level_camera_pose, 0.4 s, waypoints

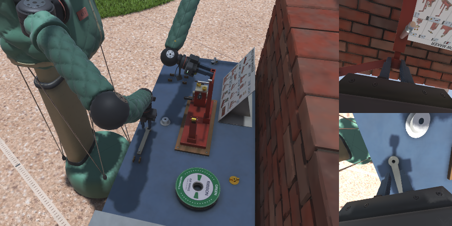R -123 1074 997, 0 100 0, 98 0 -22, 25. L 197 765 1060, 94 26 -22, 23 0 97, 23. Base. Camera 1131, 0 70 72, 100 0 0
R469769499500600500598500478025 L549691515594526478523500597023 B500500500

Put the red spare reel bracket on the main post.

R470778500500600500598500478044 L549696515594526478523500597000
